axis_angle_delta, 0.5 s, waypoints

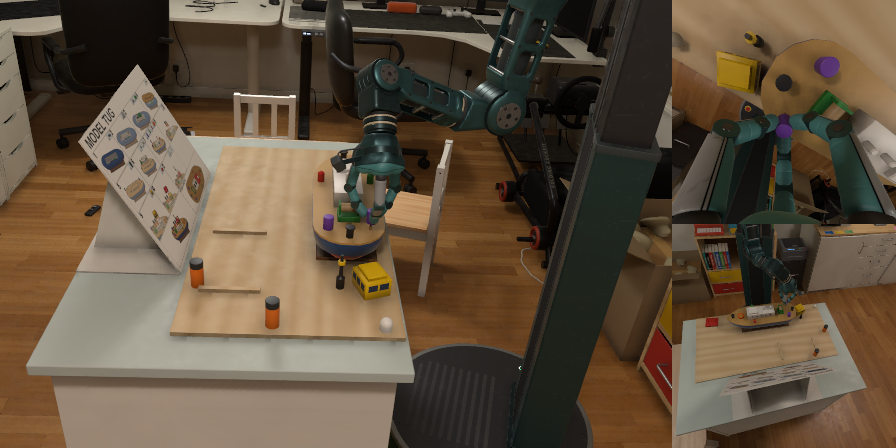R 305 240 119, 0 2 -100, 38 -93 -2, 15, tips 0 -16 151, 14 8 151, -13 7 151. Base. Camera 105 1292 716, 21 -84 -51, -96 -28 6

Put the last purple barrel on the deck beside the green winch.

position: 0.0 0.0 -1.4; rotation: -0.27 -0.86 0.43 0.1; gripper: 0.0; thumb: 0.0 0.7 -0.3; index: -0.9 -0.8 -0.5; middle: 0.9 -0.7 -0.5
base: 0.0 0.0 0.1
